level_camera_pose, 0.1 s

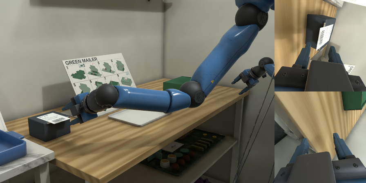R 591 374 1618, -42 70 57, -42 -71 56, 66. L -251 332 988, -69 48 55, -37 -88 30, 48. Base. Camera 1255, 0 24 97, 100 0 0
R648593655458570557458429556066 L437583497431548555463412530048 B500500500

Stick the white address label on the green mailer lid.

R648594655 L434586499429543556466410526048
